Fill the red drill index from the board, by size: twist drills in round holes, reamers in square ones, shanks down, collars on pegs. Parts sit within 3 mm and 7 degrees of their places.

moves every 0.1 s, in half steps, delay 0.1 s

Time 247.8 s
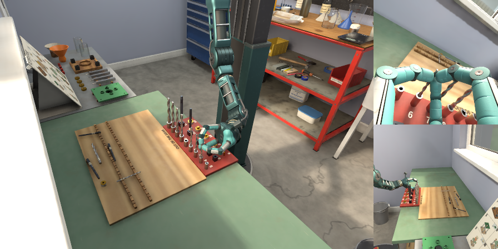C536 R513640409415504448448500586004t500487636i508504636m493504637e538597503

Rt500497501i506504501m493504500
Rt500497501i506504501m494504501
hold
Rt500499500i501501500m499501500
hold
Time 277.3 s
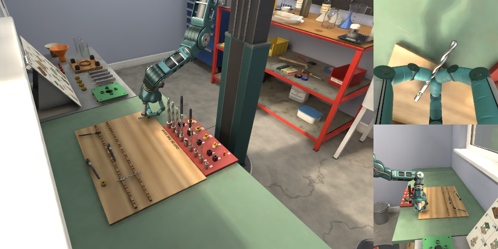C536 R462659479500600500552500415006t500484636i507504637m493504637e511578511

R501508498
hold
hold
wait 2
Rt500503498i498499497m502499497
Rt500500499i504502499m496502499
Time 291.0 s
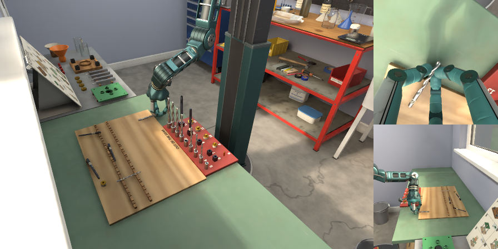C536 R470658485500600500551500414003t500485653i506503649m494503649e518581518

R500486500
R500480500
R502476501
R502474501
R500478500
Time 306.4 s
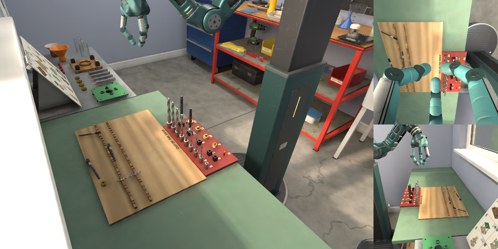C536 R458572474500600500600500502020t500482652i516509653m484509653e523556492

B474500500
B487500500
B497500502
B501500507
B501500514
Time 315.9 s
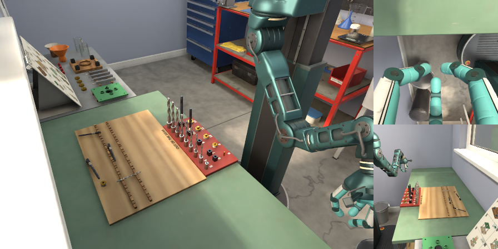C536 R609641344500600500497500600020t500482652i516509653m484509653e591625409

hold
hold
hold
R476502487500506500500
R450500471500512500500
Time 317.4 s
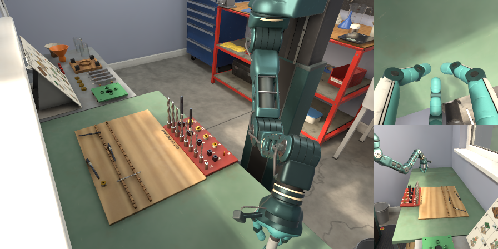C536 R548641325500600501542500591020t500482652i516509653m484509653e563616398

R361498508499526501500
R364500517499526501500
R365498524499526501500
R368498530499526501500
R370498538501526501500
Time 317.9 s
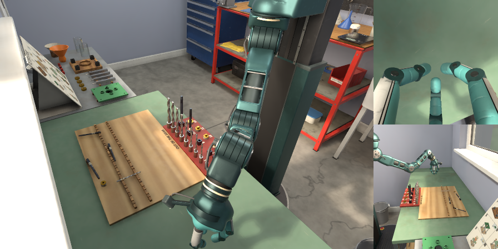C536 R511641329500600500563500578020t500482652i516509653m484509653e545611399

R372500545501526501500
R373498552499526501500
R376498558499524501500
R380498565500524500500
R382500571500524500500
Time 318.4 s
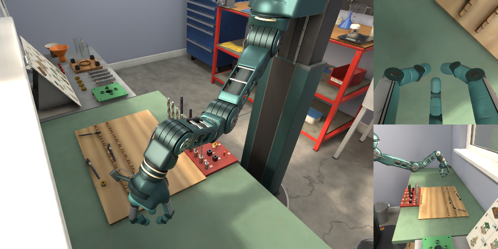C536 R477640342500600500579500561020t500482652i516509653m484509653e528605404

R387500575499524501500
R391500582500524503500
R396500588501524501500
R402502591500524500500
R410502589500522500500
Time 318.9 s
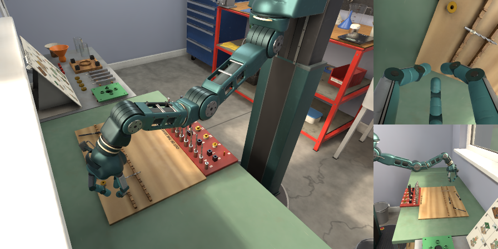C536 R448641364500600501591499542020t500482652i516509653m484509653e512599413

R426504582500520500500
R445506567499516501500
R462508547500512503500
R481506524
hold
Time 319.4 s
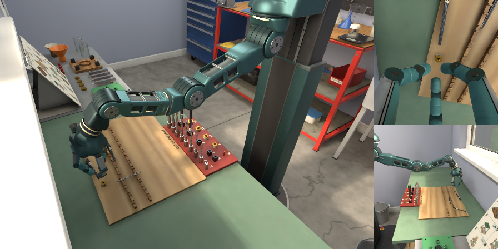C536 R432642382500600500596500528020t500482652i516509653m484509653e503596423

hold
hold
R500500500
Rt500497501i503502500m497502500
hold
Rt500497500
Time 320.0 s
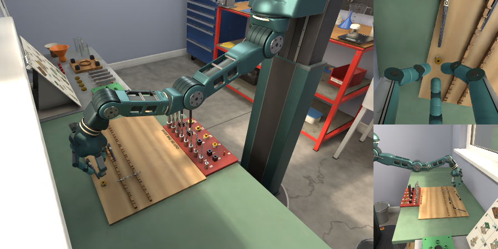C536 R431642382500600500596500528023t500481653i517510653m483510653e503596423

hold
hold
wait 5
R506522500
R511544500
R511552500
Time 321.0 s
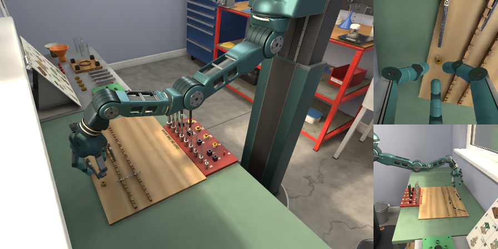C536 R432644382500600500596500528027t500478652i519511653m481511653e503597423

R506546500499498499500
R503538500
R501530501500500500500
R500522500
R500514500
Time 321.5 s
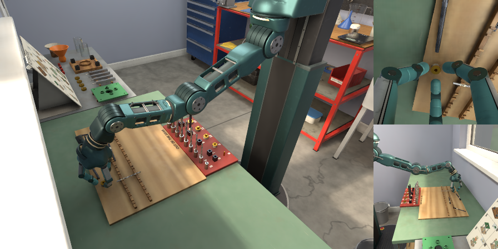C536 R434655382500600500596500529027t500478652i519511653m481511653e505602424

R500506500
hold
hold
Rt500503500i497498500m503498500
Rt500505500i495497500m505497500
Rt500505500
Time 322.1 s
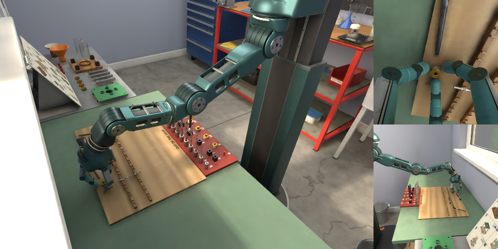C536 R433657382500600500596500528026t500479652i518511653m482511653e505602424

Rt500505500i495497500m505497500
Rt500505500i495497500m505497500
Rt500503500i495497499m505497499
Rt500504498i494497497m506497497
Rt500509494i486492491m513492491
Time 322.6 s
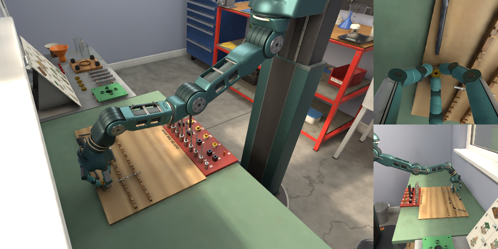C536 R433657382500600500596500528015t500485653i513508654m487508654e505602424

Rt500515491i480488486m520489486
Rt500516492i479488486m520488487
Rt500515493m519489488
Rt500514493
hold
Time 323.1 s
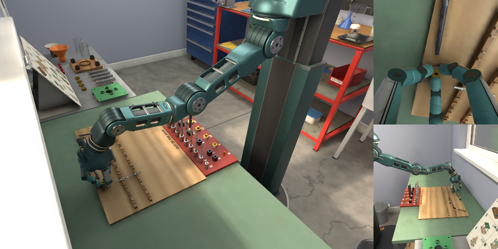C536 R433657382500600500596500528011t500486652i513507653m488507652e505602424

hold
R500496500
R500486500e499484499
R500472500e499468499
R500458500e499456499
R500448500e500454500
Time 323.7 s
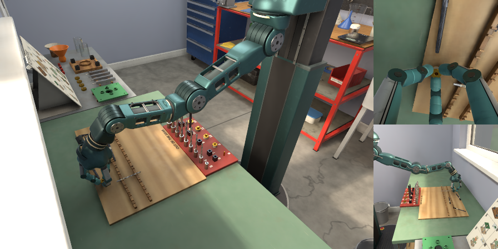C536 R433654382500600500596500528012t500486652i513507653m488507652e505599424

R500442500e499454499
R500450500e500456500
R500454500e500456500
R500458500e500456500
R500456500e500456500
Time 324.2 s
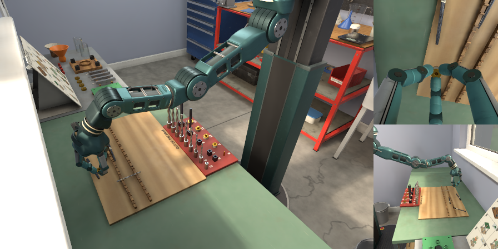C536 R433640382500600500596500528012t500486652i513507653m488507652e505587424

R501458501e500456500
R501456501e500456500
R500460500e500454500
R500472500e500458500
R500486500e500478500
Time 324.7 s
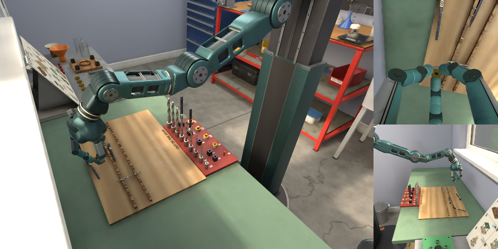C536 R433629382500600500596500528012t500486652i513507653m488507652e505575424

hold
R500500500
Ri479487486m519490489
hold
R501498499
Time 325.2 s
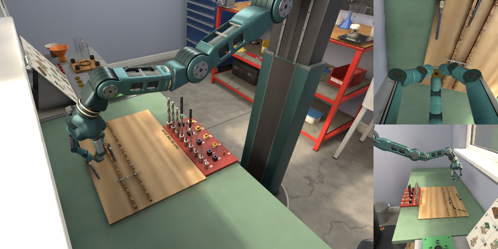C536 R433627382500600500596500528012t500486652i513507653m488507652e505572424

R520498489504498504500m519490488
R544498477510496507500
R578498472514494512500
R604492473515494516500m519491488
R625492486514498517500m519491488
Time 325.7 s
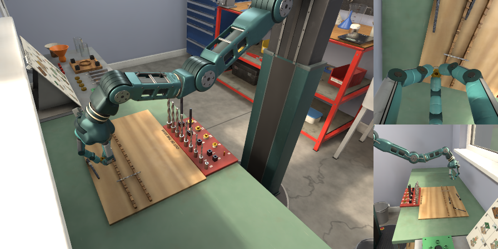C536 R442627378495600505595503531012t500486652i513507653m488507652e513581422

R636488503510502516500m519491488
R640488521505506514500m519491488
R638488534503508511500m519491488
R636490547498508507500i479487485m519491488
R630492558496510504500i479487485m519491488
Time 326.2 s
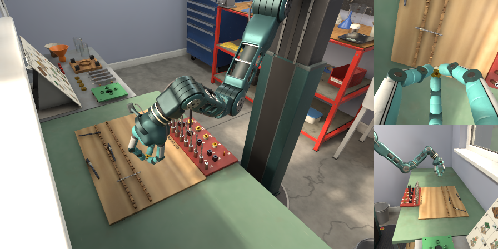C536 R477624380480597512594516530011t500486652i513507653m488507652e538604425

R626496568493510501500i479487485m519491488
R621498575493512498500i479487486m519491489
R617502582492512494500i479487486m519491489
R613508586489512491500i479487486m519491489
R602538577489512483500m519491488
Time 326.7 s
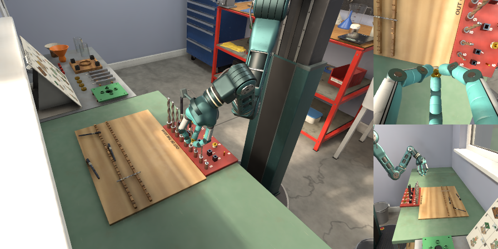C536 R510622398479598506596519520011t500486652i513507652m488507652e557617440

R591572560491512476500m519491488
R575590547492512472500m519491488
R564590541494512473500i479487486m519491489
R552576536495512477500i479487486m519491489
R538554528496510484500i479487486m519491489
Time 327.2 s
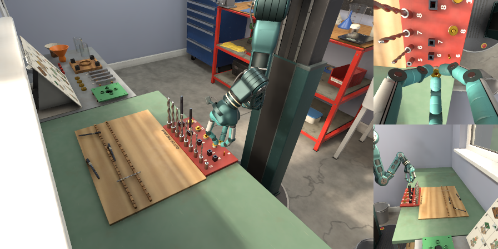C536 R533640414498600499600502508011t500486652i513507652m488507652e569623466

R522530517497506491500t501514492i479487485m519491488
R507512507t501514492i479487485m519491488
Ri479487486m519491489
R500500500t501514493i479487486m519491489
Rt501514493i479487486m519491489
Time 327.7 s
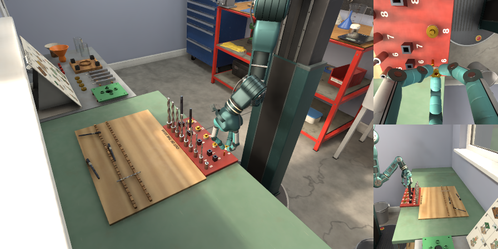C536 R539648418506600496600495503011t500486651i513507652m488507652e572623475

Rt501514493i479487486m519491489
R497502500501500501500t501514493i479487486m519491489
R494504497503500503500t501514493i479487486m519492489
R494506497504500504500t501514493i479487486m519492489
R496506496504500504500t501514493i479487486m519492489
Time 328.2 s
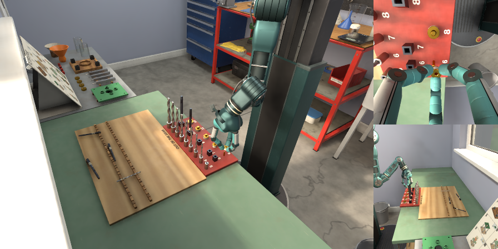C536 R538648418504600498600496503012t500486652i513507652m488507652e572623474

R497506497503500503500t501514493i479487486m519492489
R499508499t501514493i479487486m519492489
R500510500t501514493i479487486m519492489
R500510500t501514492i479487485m519492488
R500508500t501514492i479487485m519492488
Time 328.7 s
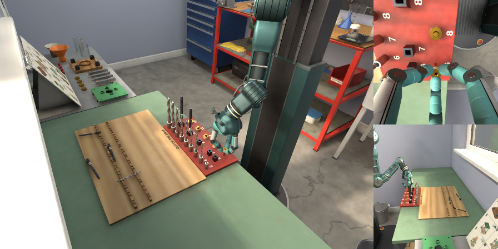C536 R538651417502600500600498503012t500486652i513507652m488507652e572623474

Rt501514493i479487486m519492489
Rt501514493i479487486m519492489
R501500501t501514493i479487486m519492489
Rt501514493i479486486m519492489
R500506500t501514493i479486486m519492489
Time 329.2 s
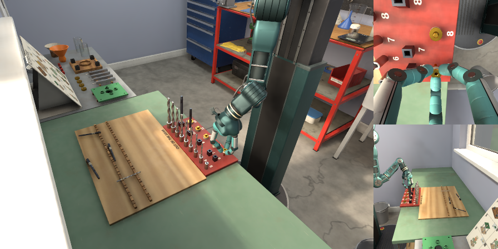C536 R538651418502600499600498503011t500486652i513507652m488507652e572622475

R500512500t501514493i479486486m519492489
R500518500t501514493i479486486m519492489
R501516501t501514493i479486486m519492489
R501512501t501514493i479486486m519492489
R500508500t501514493i479486485m519492489
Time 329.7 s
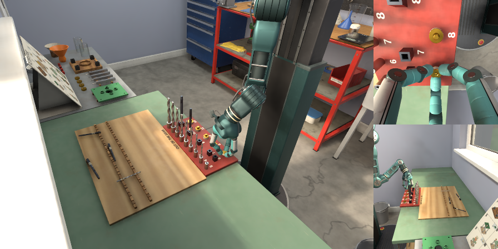C536 R538655418502600499600498503012t500486652i512507652m488507652e572622476

Rt501514493i479486486m519492489
Rt501514493i479486486m519492489
Rt501514493i479486486m519492489
Rt501514493i479486486m519492489
Rt501507496i487491491m511496494
Rt500495499i504502500m496502500
hold
Rt500494499i504503500m496503500
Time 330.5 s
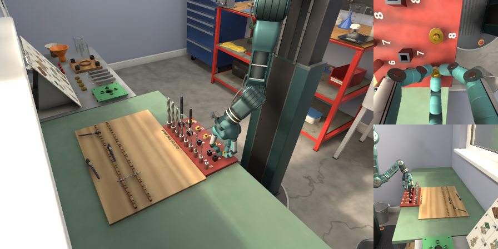C536 R538655418502600500600498503013t500485651i513508652m488507652e572622477

R500500500t500493499i504503499m496503499
Rt500493501i505503499m496503499
Ri506503500m494503500
Rt500498502i505503501m494504501
Ri504502501
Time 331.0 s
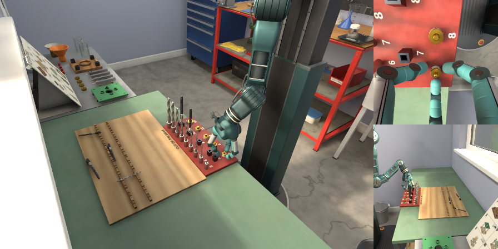C536 R538655418502600499600498503030t500475651i520511651m481511651e572622477

hold
hold
R500474500
R497446497
R486424486500496506500
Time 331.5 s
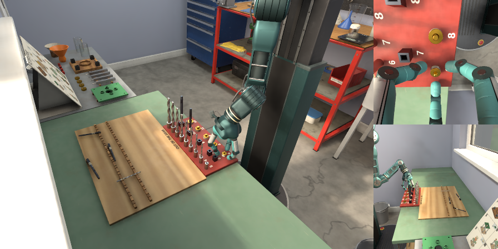C536 R538653418502600499600498503036t500475652i523513652m477513652e572622476

R471414475503490511500
R456410462504486518500
R446414458505486523500
R460440469505490517500
R480472488503496509500
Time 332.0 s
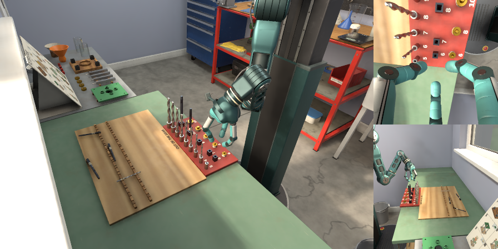C536 R529631410490600501599510512037t500475652i523514652m477513652e566622457

R503504506500500500500
R517524515497504494500
R514522512
R506508503500502497500
hold
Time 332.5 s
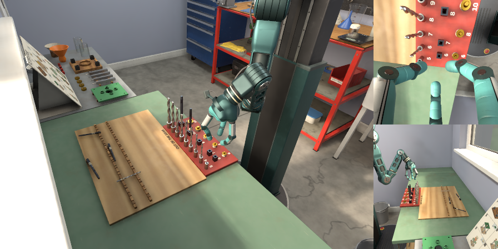C536 R528631411489599501599511512037t500475652i523514652m477513652e566622457

hold
Rt500499500
R500500503t500491503i507504503m492504503
Rt500472506i523513505m479512505
Rt500457504i535520503m461522503
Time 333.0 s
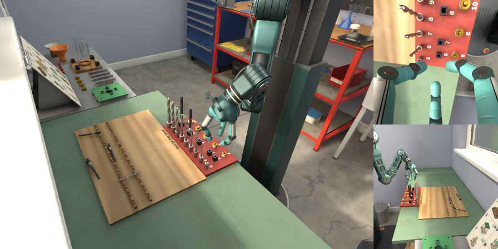C536 R528631411490599502599510512040t500473653i525514653m476514653e566622457

Rt500453498i535520500m460523499
Rt500468494i531518495m470517495
Rt500483495m484509495
hold
Rt500499500m497502499
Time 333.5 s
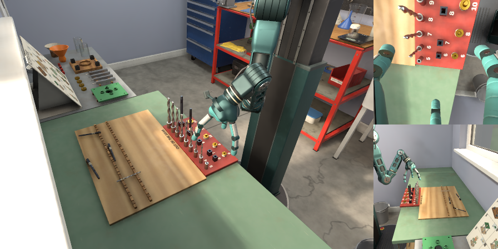C536 R528631411490599502599510512146t500418653i570540654m430540653e566622457

Rt500499500
Rt500501500i499499500m502499500
Rt500505501i495497501m505497501
Rt500515505i489494504m511494504
Rt500515504i489494503m511494503
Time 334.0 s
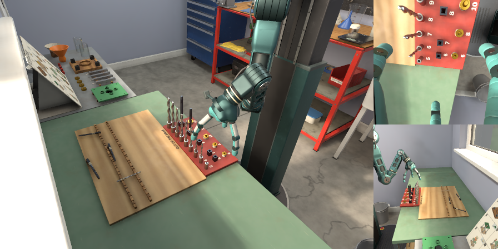C536 R528631411490599502599510512147t500418653i571541653m430541653e566622457

Rt500516504i489494503m511494503
Rt500516503i489494502m511494502
Rt500516502i489494502m511494502
Rt500516501i489494501m511494501
Rt500516501i489494501m511494501
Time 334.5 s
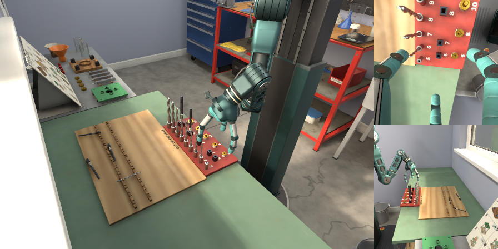C536 R528631411490599502599510512106t500443659i555532657m445532657e566622457

Rt500516499i489494500m511494500
Rt500516499i489494500m511494500
Rt500517497i489494499m511494499
Rt500515497i489494499m511494499
R499500499t500506496i494496497m506496497
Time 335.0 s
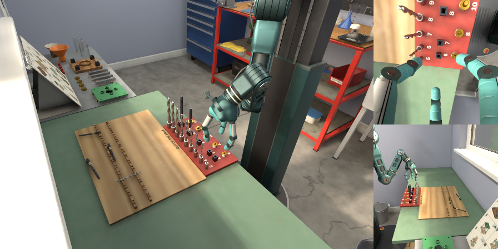C536 R528631411490599502599510512065t500468658i539523657m461522657e566622457

R489488491501498504500t500489489i497498487m503498487
R472472480503496509500t500490484i495497480m505497480
R449462461505496514500t500495483i496498483
R426462446508496517500t500503489i494497491m505497491
R408472439511498514500t500506495i492495497m508495497
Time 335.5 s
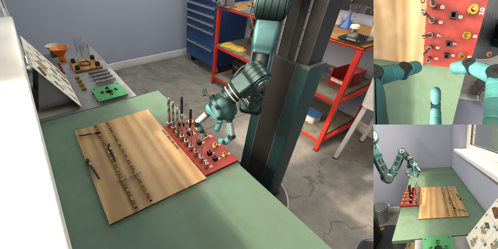C536 R522626406484599503598515514049t500467641i528516639m472516639e563621450

R397484438511502512500i491495499m510494499
R388498444511504509500t500504500i490494500m510494500
R385512449510504504500t500505500i496497500m504497500
R382524458507504502500t500507500i496497500m504498500
R380536468507506499500t500505500
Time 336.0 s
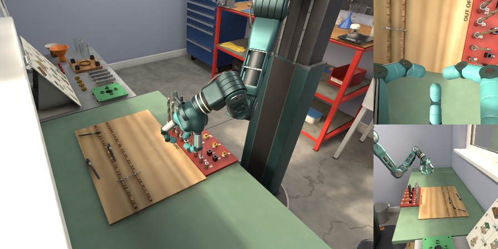C536 R495623391476596514596522515027t500474637i517510637m483510637e550612432

R382544480504506496500t500504500
R384550492503508494500t500504500
R392552503500508492500t500501498i497498498m503498498
R405554513497508491500t500501499i499500500m501500500
R429550515497506494500t500501499i498499499m502499499
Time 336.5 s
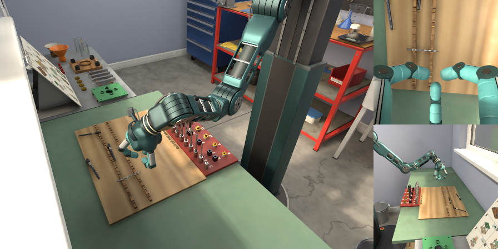C536 R464635387482596521598516509018t500481637i515508636m486508636e533601425

R454544513499504496500t500504498i496498497m504498497
R477528508497502497500t500501501i501501501m498501501
R493512504t500501501i502501501m498501501
hold
hold
